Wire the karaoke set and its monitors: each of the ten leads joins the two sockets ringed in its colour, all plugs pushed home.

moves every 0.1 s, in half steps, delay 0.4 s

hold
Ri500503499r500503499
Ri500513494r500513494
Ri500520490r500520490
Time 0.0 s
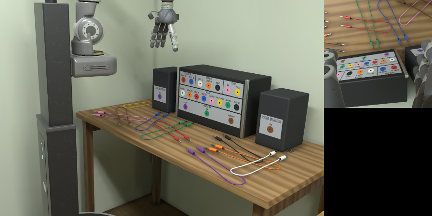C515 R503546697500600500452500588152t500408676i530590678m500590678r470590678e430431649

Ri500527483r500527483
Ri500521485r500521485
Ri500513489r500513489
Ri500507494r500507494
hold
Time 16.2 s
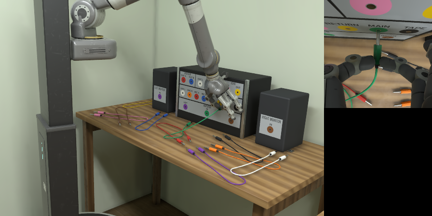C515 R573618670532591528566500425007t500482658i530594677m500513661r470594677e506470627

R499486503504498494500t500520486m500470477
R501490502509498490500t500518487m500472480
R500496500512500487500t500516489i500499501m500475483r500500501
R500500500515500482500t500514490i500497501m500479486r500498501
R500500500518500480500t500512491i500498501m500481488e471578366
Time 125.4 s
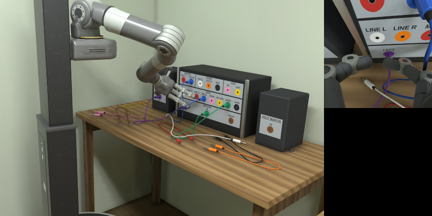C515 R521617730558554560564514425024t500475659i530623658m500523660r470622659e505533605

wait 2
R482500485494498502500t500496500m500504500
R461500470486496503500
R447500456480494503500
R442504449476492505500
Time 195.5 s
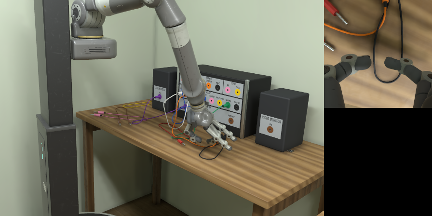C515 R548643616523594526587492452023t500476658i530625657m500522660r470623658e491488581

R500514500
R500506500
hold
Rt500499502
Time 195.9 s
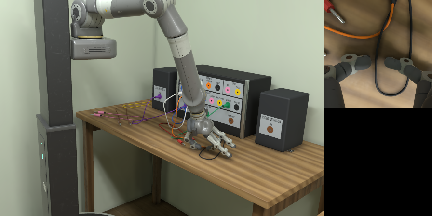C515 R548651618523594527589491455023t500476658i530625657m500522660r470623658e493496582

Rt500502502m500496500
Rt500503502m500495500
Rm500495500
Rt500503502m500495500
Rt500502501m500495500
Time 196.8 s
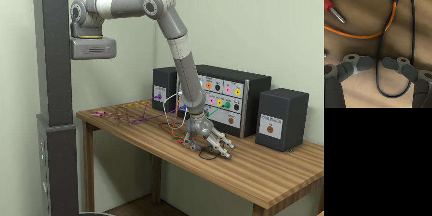C515 R547652618523594527589492455013t500480657i530625657m500516660r470623658e494498582

Rt500503501m500495500
Rt500503501m500495500
Rt500504501m500495500
Rt500501501m500499499
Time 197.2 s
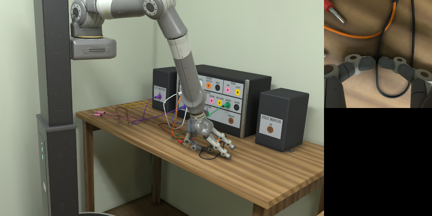C515 R548652618523594527589491455004t500483657i530625657m500510660r470623658e494498582

Rt500507497i500497503m500487492r500499500
Rt500514492i500493506m500476483r500496503
Rt500519487m500468474r500493506
Ri500492506r500494505
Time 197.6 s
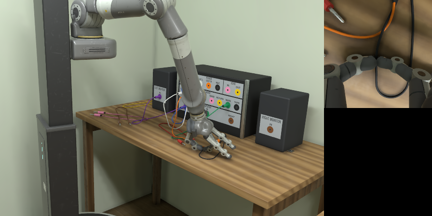C515 R548652618523594527589491455000t500485657i530625657m500507661r470623658e494498582

Ri500492506r500493505
Ri500492506r500492505
Ri500492505r500492506
R498504501t500519488i500492505
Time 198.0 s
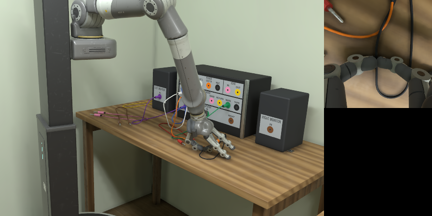C515 R548652618523594526589491455000t500487656i530618662m500506660r470617664e494498582

R498500501i500492505r500492505
R501482504i500492505
R505458507m500468474
R507440508r500492505
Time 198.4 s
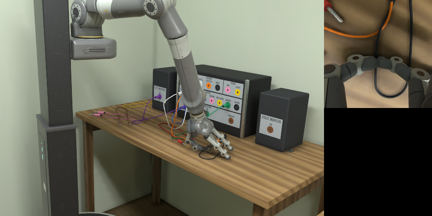C515 R548652618524594526589490455000t500487656i530610669m500506660r470616665e494498583

R508432510501504502500t500516490i500498501m500472478r500492505
R514428514499506503500t500514492i500496502m500476483r500492505
R518426519497508503500t500511494m500480486r500492504
R522424524495510504500t500513492i500498500m500477483r500496502
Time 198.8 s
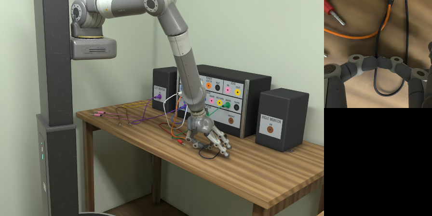C515 R549648618524594526589490455000t500487657i530600674m500506661r470608670e494493583

R522424524493510505500t500516490i500500499m500474480
R519436523495508504500t500518489i500500499m500471477r500499500
R513452517497508503500t500519487i500498501m500469474
R507474508m500469475r500499500
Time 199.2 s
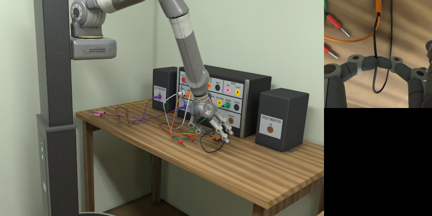C515 R552630622524594523586491450000t500486658i530596676m500506661r470598676e494474593

Rt500517489m500471478r500498501
Rt500514492i500495502m500476483r500495502
Rt500511494m500481487r500495502
Rt500510494i500498501m500482488r500497501
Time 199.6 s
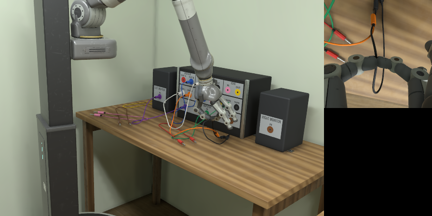C515 R555618626523596519583491445000t500487657i530595676m500506661r470596676e494464602

Ri500501499r500500499
Ri500503499r500502499
R503496501
R506482504i500502499r500502499
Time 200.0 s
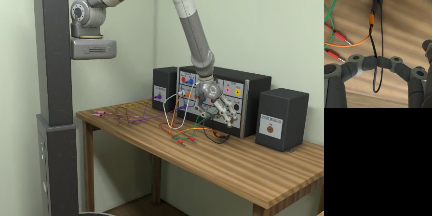C515 R556617626523596519583491445000t500487658i530591678m500506662r470592678e494463603

R510464509502502499500
R513450512504502499500r500501500
R515444511504502499500
R518442513503502497500i500501500
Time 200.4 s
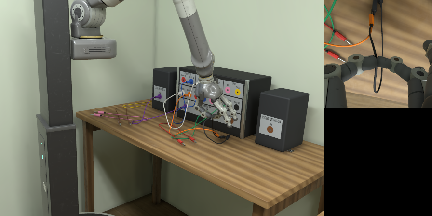C515 R556616626523596519583491445000t500487658i530593677m500506662r470593677e494462603

R516444515503504497500
R516444515504504499500
R516444513504502499500
R514452510
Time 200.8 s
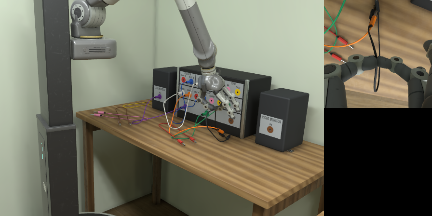C515 R559606628524595520582491443000t500487658i530594677m500506662r470594676e491457604

R511464507504502499500
R506480504
hold
hold
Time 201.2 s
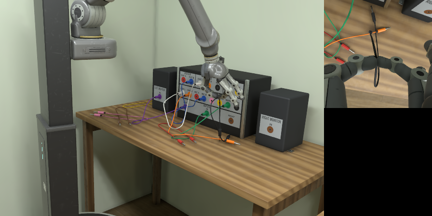C515 R563594631526594522580491441000t500487658i530595677m500506662r470594677e486449606

hold
hold
hold
hold
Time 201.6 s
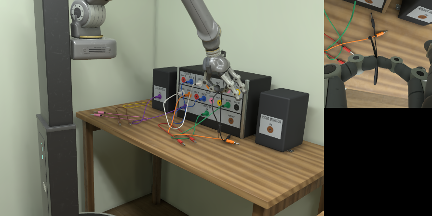C515 R564588632527594523580491440000t500487658i530595677m500506662r470594677e484447607

hold
hold
hold
hold
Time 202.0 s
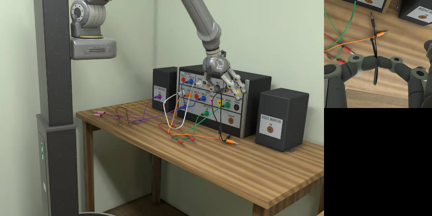C515 R564589632527594523580492440000t500487658i530595677m500506662r470594677e484447607

hold
hold
hold
hold
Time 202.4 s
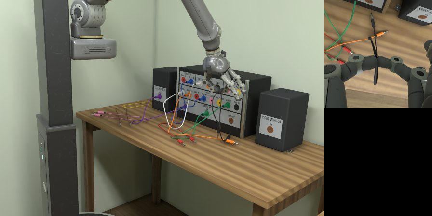C515 R564589632527594523580492440000t500487658i530595677m500506662r470594677e484447607

hold
hold
hold
hold
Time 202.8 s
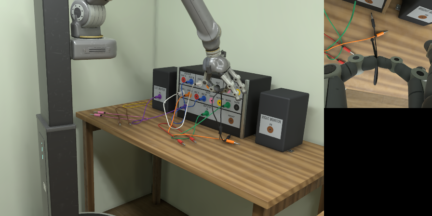C515 R564589632527594523580492440000t500487658i530595677m500506662r470594677e484447607

hold
hold
hold
hold
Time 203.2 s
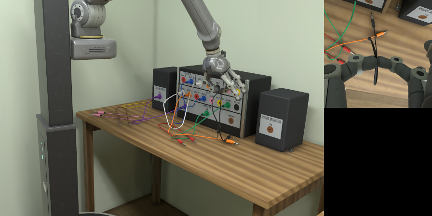C515 R564589632527594523580492440000t500487658i530595677m500506662r470594677e484447607

hold
hold
hold
R503500497
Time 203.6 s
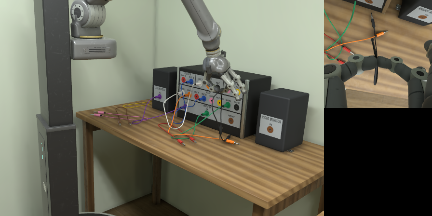C515 R564589632527594523580492440000t500487658i530595677m500506662r470594677e484447607

R516498479498500501500e501510487
R529496457e503518480
R539496438498500501500
R544498430498500501500
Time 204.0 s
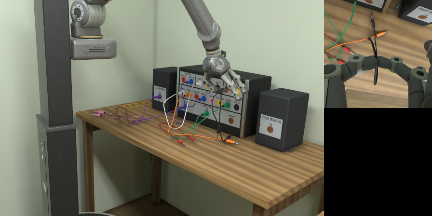C515 R564589632527594523580492440000t500487658i530595677m500506662r470594677e484447606

R544504428498500501500
R538514424496498501500
R525530424496496501500
R514548429496496501500
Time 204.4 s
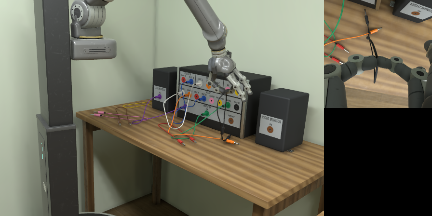C515 R570588624527594522580491440000t500487658i530595677m500506662r470594677e485450603

R503564433496496501500t500512493m500479485
R494570438496494501500m500480486
R489572442496494501500t500511494i500499500r500499500
R488572445496494501500t500512493m500479485
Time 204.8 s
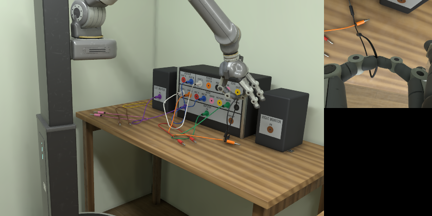C515 R578592607525595520581491442000t500487658i530595677m500506662r470594677e488459597

R486572445496496501500i500499500
R487568449496498500500t500510494m500482488
R484564452496498500500
R481562456t500512493i500501500m500479485r500501500
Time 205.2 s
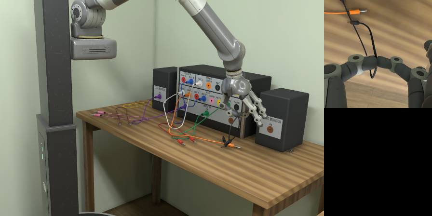C515 R577607593522596519584492446000t500487658i530594677m500506662r470594677e491473589

R478562459498500501500i500501500r500500501e495552474
R479560461496500501500t500510494m500482488r500499500e496552478
R479556461496500501500r500499500
R478556463496500501500r500501499
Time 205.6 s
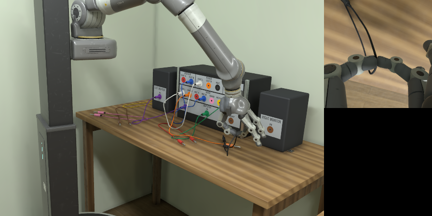C515 R574624580520596517585491449000t500487658i530593677m500506662r470593677e492488582

R478558463
R478558463498500501500
R481550467496500501500
R486538475
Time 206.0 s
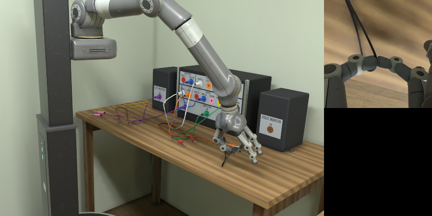C515 R570636572519597516586492449000t500487658i530594677m500506662r470593677e491497579

R493520488
Rt500512493m500480486
Rt500514491m500477483
Rt500515490m500474480
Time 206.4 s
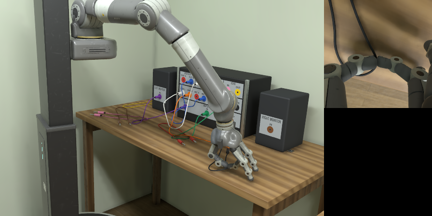C515 R565649563518597514586491449000t500487658i530594677m500506662r470595676e489509576

Rt500517489m500472478
R500500500500500500500t500519487m500469474
hold
hold
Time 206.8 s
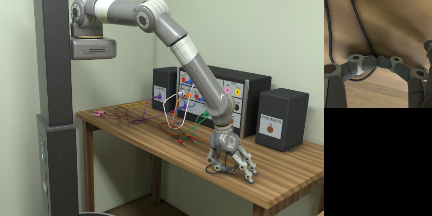C515 R564651562520597512586489450000t500487658i530594677m500506662r470598675e489509576

hold
hold
R500500500500500500500
hold
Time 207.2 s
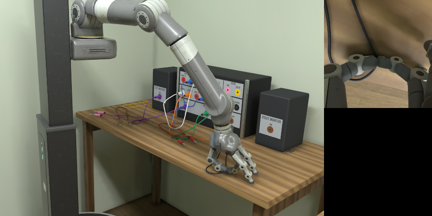C515 R564650562520597512586488450000t500487658i530594677m500506662r470596675e489509576

hold
hold
Ri500501499m500470475r500499501
Rt500509494i500508496m500482486r500505498
